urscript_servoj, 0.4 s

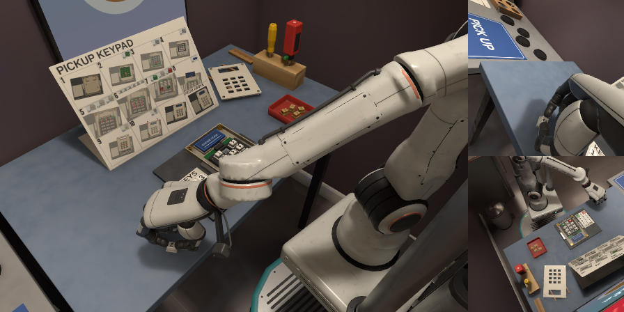R joints -65 -12 134 -47 26 48, 301 424 889, 6 6 -100, 74 67 8, 3, tips 25 48 154, 26 83 156, 9 62 97, -14 57 87, -30 57 79. Torso joints 380. Base. Camera -52 531 1542, 54 -43 -73, -61 -79 1
servoj([-1.1303, -0.2039, 2.3396, -0.8148, 0.4622, 0.8409])
rq_move(250)
set_thumb([0.025, 0.048, 0.154])
set_index([0.026, 0.083, 0.156])
set_middle([0.009, 0.062, 0.097])
set_ring([-0.014, 0.057, 0.087])
set_little([-0.030, 0.057, 0.079])
set_torso([0.380])
set_base([0.000, 0.000, 0.0000])

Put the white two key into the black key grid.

servoj([-1.1319, -0.2108, 2.3302, -0.7932, 0.4791, 0.8094])
rq_move(255)
set_thumb([0.025, 0.057, 0.151])
set_index([0.027, 0.075, 0.154])
set_middle([0.009, 0.063, 0.092])
set_ring([-0.015, 0.059, 0.082])
set_little([-0.030, 0.059, 0.074])
set_base([0.000, 0.000, -0.0001])
